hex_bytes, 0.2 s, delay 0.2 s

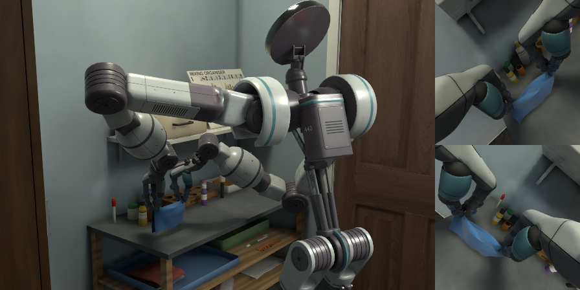R -145 588 1940, 0 100 1, -87 0 49, 3, tips 21 46 154, 30 65 156, 6 76 153. L -243 588 1824, 0 100 0, 61 0 -80, 0, tips 21 -43 153, 30 -61 155, 6 -59 153. Base. Camera 718, 0 19 98, 100 0 0

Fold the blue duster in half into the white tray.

6AC7CB80A8007FF81CFFF8008008008008008008008008009597AA7FB80180082CFF6800800800800800800800800800800800800
